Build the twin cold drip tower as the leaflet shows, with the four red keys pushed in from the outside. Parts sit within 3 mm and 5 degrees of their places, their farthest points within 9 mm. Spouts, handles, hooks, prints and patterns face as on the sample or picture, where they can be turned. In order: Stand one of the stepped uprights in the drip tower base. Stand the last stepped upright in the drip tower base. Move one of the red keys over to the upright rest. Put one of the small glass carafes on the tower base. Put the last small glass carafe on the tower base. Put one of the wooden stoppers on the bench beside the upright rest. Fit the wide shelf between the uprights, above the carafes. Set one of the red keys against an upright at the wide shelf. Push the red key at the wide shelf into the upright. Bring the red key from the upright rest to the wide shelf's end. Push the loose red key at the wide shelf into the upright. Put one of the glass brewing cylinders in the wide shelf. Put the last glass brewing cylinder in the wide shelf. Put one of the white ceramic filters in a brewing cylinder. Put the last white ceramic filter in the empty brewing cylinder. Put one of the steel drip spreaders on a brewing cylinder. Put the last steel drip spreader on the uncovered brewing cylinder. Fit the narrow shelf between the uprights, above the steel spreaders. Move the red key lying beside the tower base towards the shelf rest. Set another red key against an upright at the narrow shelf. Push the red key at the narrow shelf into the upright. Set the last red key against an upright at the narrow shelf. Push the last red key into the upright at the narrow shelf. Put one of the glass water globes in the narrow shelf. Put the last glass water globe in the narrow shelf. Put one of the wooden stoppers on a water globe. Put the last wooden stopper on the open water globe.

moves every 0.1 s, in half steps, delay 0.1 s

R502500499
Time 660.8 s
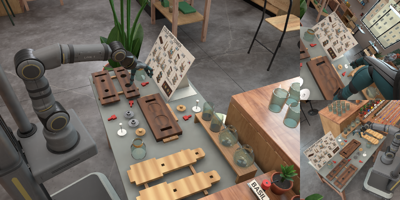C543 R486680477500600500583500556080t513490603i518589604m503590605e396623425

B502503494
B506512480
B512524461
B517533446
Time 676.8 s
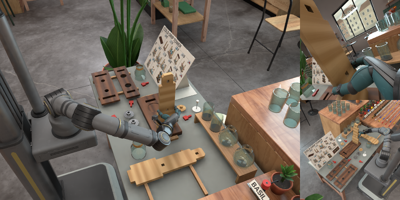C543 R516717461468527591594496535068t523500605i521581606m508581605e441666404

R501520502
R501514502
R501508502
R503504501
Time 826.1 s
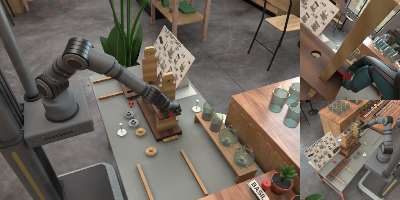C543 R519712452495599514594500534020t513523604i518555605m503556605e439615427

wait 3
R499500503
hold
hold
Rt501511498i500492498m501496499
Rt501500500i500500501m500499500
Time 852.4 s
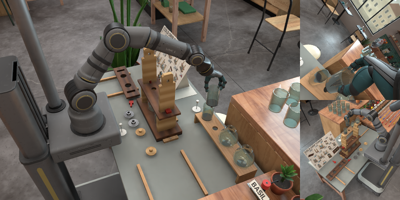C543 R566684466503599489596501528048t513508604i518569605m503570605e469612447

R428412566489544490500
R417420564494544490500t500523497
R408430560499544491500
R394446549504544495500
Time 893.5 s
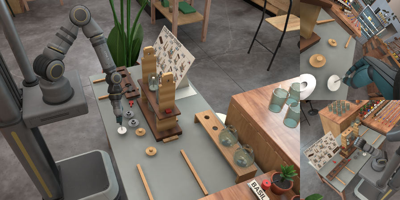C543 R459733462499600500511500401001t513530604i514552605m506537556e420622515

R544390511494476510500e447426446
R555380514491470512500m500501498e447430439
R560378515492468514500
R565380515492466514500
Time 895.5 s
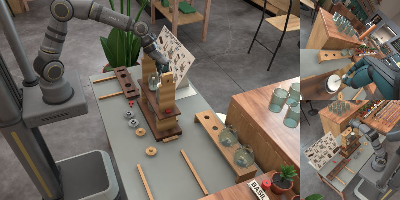C543 R510674477499600499577500436002t513530604i513551605m506538553e413605494

hold
hold
R499504498499500498500
R498508497496500498500
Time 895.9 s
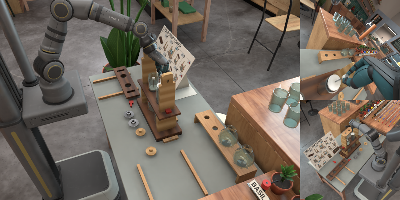C543 R510674477500600500577500436002t513530604i513551605m506538553e413604494

R498514497
R499520498
R500530500
R502538499
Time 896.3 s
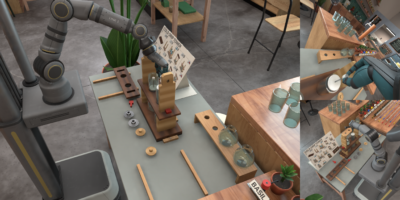C543 R509677477501600498577498436002t513530604i513551605m506538553e413605495

R502544499
R502546499
R500544500
R500544500
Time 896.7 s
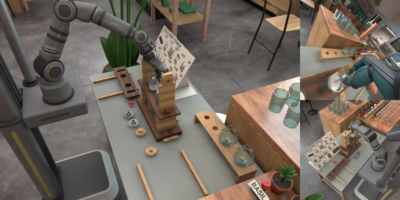C543 R509684477501600498577498436002t513530604i513551605m506538553e415606496

R499544498
R499544498
R502536499
R502528499
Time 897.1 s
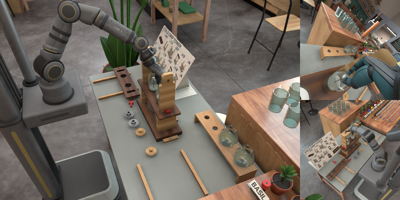C543 R509693477501600498577498436002t513530604i513551605m506538553e418609499

R502518499
R499514498
hold
hold
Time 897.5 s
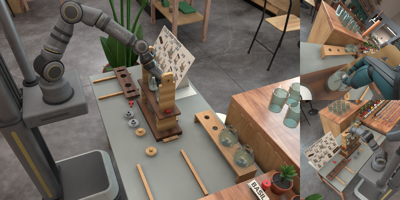C543 R509695477501600498577498436002t513530604i513551605m506538553e419610500

hold
Rt500508498i501493498
Rt500503499i500497499
Rt500499500i500501500
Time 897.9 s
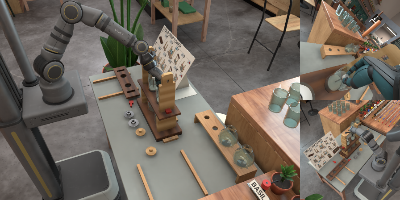C543 R509696477501600498577498436002t513529605i513551605m506538553e419610500

Rt500499500i500501500
Rt500498500i500502500
Rt500498500i500502500
Rt500497500i500503500
hold
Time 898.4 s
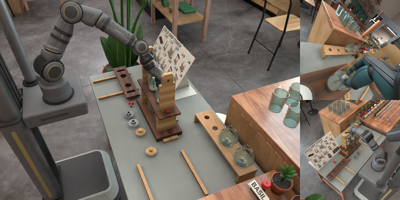C543 R509696477501600498577498436006t513527605i513553605m506538553e419610500

Rt500497500
hold
Rt500496500i499503500
R502500499
R502498499t500495500i499504500
R502498499t500495501i500504501
R502498499i500505501
Ri500503501m500499510
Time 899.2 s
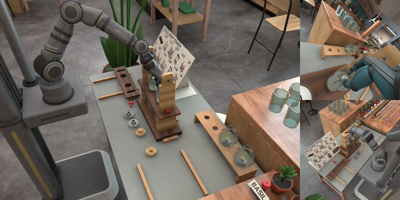C543 R509695477501600498577498436008t513525604i513555605m506538553e419610500

R502498499t500501500i500499500m500499509
R502490499t500506499i501494499m500499506
R499480498t500508498i501492498m500500499
R489462497t500502499i500498499m500500499
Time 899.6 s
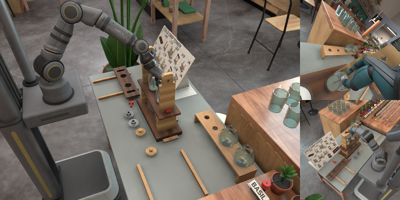C543 R510694477501600498577498436001t513529603i514551604m506536560e419610499

R474452495500502500500t499490501i499509501m499500501
R441464491t499483502i499516502
R411488488500502500500t500485501i500514501m500500502
R391524488502502499500i500508500
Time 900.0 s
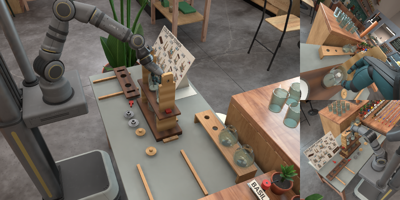C543 R501688475501600498577498436020t513517605i513563605m505536561e410604496

R386550493
R397572499503504501500t500498500
R409588503501508502500
R427600506501514502500
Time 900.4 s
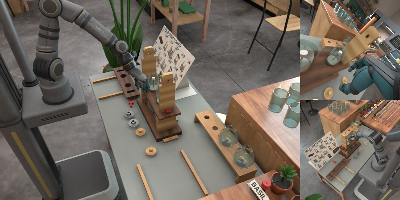C543 R483698475502600500575498434026t513513604i513566605m506536562e401602497

R440610508501518502500
R457616507501522502500
R468622505501524502500
R481624504501524502500
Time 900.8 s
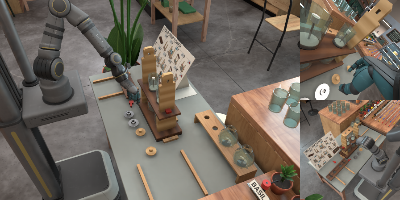C543 R474718476501600499567499426026t513512604i513566605m506536562e407612514

R488622503501522502500
R492610502501516502500
R496594500501510502500
R497568499
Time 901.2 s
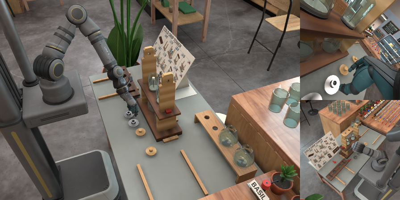C543 R472737477500600499558499419026t513512604i513566605m506536562e416628524

R499544498
R502522499
hold
hold
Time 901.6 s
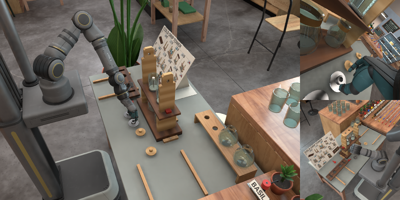C543 R472743477500600500558500418026t513512604i513566605m506536562e418634526

hold
R500506500
R500514500
R500526500
R500532500
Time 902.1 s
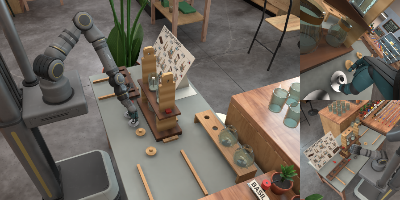C543 R472745477500600500558500419026t513512604i513566605m506536562e418635526

R500532500
R501526497
hold
R501506497
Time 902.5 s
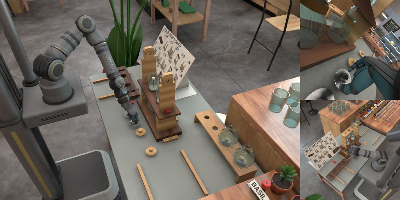C543 R472750477500600500558500419026t513512604i513566605m506536562e420640528

hold
R500500500t500503500i500498500
Rt500509500i500492500
Rt500512500i500488500
Rt500512500i500489500
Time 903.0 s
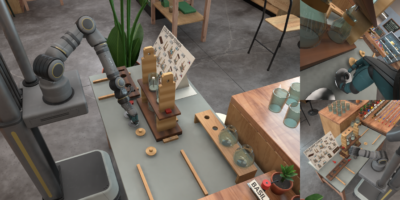C543 R472750477500600500558500419019t513517605i513561605m506536562e420641528

Rt500506500i500494500
Rt500503499i500496499
Rt500507497i501492497m500500498
Rt501511496i502489496m500500497
Ri502490497
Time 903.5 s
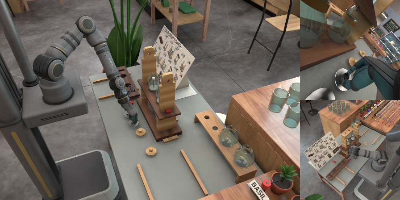C543 R472750477500600500558500419009t513524604i513554605m506536561e420641528

Rt501512497i501490497m500500497
Rt501511497m500500497
R502490499
R502478499m500500497
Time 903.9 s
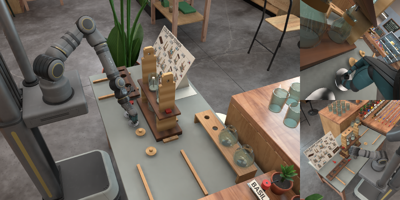C543 R472750477500600500558500419008t513524604i513554605m506537557e420640528

R503454498500494500500
R506432499499488503500
R513406499500478504500m500500498
R520388498500472507500
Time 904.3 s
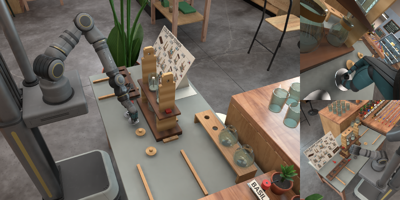C543 R473744477500600500560500420008t513524604i513554605m506537555e418635527

R526378496499466510500
R530374496497462511500m500501499
R536374497499460510500e464390373
R538374498501460509500
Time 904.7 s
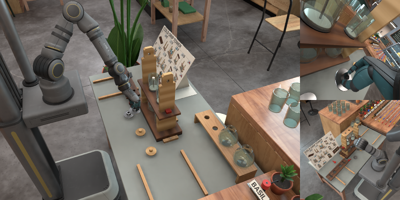C543 R476724477495600499574503433008t513524604i513554605m506537553e413615514

R543376498501462506500
R546376496503462501500
R555378498502464496500
R562382498505464492500
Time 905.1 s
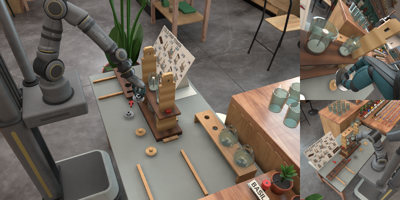C543 R483703476491600497587506452009t513524604i513554605m506538553e406601491

R572392499504466491500
R582404500506468490500
R594436502504470491500
R598470504503474493500
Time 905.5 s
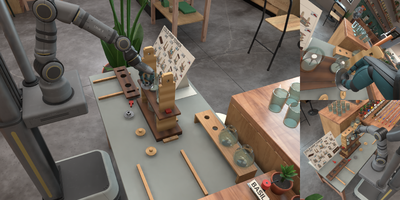C543 R496682476497600499596502472009t513524604i513554605m506538553e403599482

R579508504501480495500
R550534502501488497500
R522540501
R507536500
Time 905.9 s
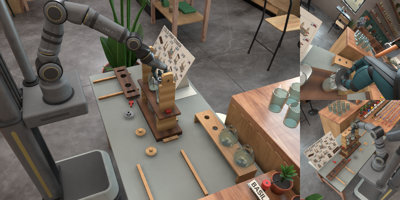C543 R509683477500600500599500483009t513524604i513554605m506538553e413602484

R503522501500498500500
hold
hold
hold
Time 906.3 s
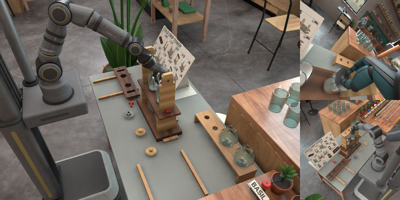C543 R510687477500600500599500484009t513524604i513554605m506538553e414603484

R500502500499500498500
R500506500500500496500
R500512500
R500514500
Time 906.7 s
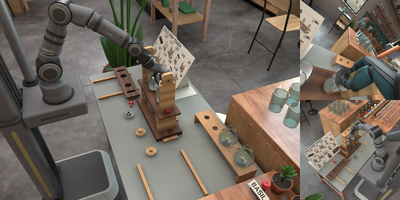C543 R510688477502600500599498484009t513524604i513554605m506538553e414603484

R500514500
R500514500
hold
hold
